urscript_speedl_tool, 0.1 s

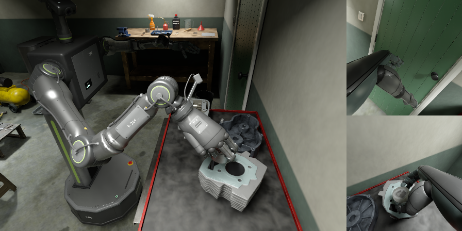R 136 421 448, 43 85 29, 54 2 -84, 50, tips 17 18 148, 28 86 149, 7 85 149, -12 51 67, -26 50 61. L 127 454 1482, 62 48 -63, -77 18 -62, 114, tips 18 13 147, 25 -124 148, 5 -124 149, -15 -125 145, -33 -123 122. Camera 600, -2 56 83, 100 3 0

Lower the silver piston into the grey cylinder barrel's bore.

speedl(in_tool([0.026, 0.081, 0.023, 0.00, 0.00, 0.00]), a=5) # right
rq_move(177) # right
set_thumb([0.000, 0.000, 0.000]) # right
set_index([0.000, 0.000, 0.000]) # right
set_middle([0.000, 0.000, 0.000]) # right
set_ring([0.000, 0.000, 0.000]) # right
set_little([0.000, 0.000, 0.000]) # right
speedl(in_tool([0.000, 0.000, 0.000, 0.00, 0.00, 0.00]), a=5) # left
rq_move(0) # left
set_thumb([0.000, 0.000, 0.000]) # left
set_index([0.000, 0.000, 0.000]) # left
set_middle([0.000, 0.000, 0.000]) # left
set_ring([0.000, 0.000, 0.000]) # left
set_little([0.000, 0.000, 0.000]) # left
